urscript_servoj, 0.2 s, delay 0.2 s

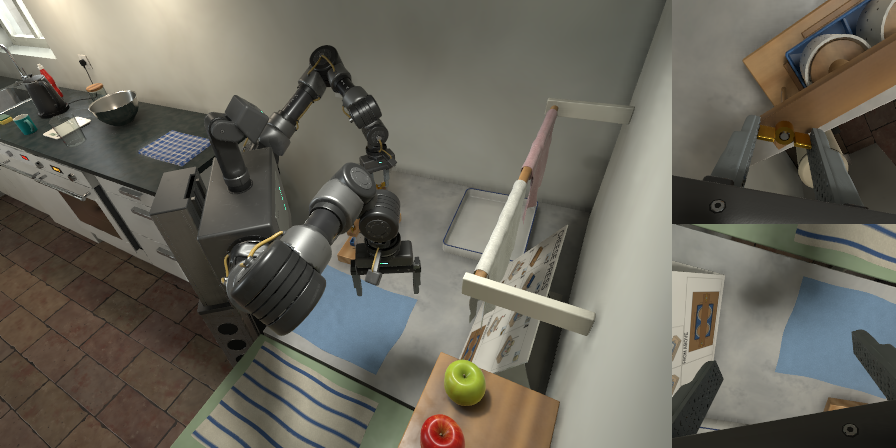R joints 159 46 -126 130 -77 45 84, 360 -331 331, 0 0 -100, -98 18 0, 110. L joints 126 35 -122 123 -66 19 -86, 448 251 171, -1 0 -100, -99 -17 1, 41. Torso joints 669. Base. Camera 282 -887 1026, -1 75 -66, 98 -12 -14
servoj([2.7773, 0.8078, -2.2043, 2.2672, -1.3435, 0.7859, 1.4713]) # right
rq_move(0) # right
servoj([2.2017, 0.6026, -2.1343, 2.1520, -1.1452, 0.3361, -1.4959]) # left
rq_move(160) # left
set_torso([0.669])
set_base([0.000, 0.000, 0.0000])

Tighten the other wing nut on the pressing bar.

servoj([2.7768, 0.8084, -2.2048, 2.2673, -1.3434, 0.7850, 1.4709]) # right
servoj([2.2167, 0.5908, -2.1569, 2.1506, -1.1246, 0.3404, -1.8134]) # left
rq_move(175) # left
set_base([0.000, 0.000, 0.0001])
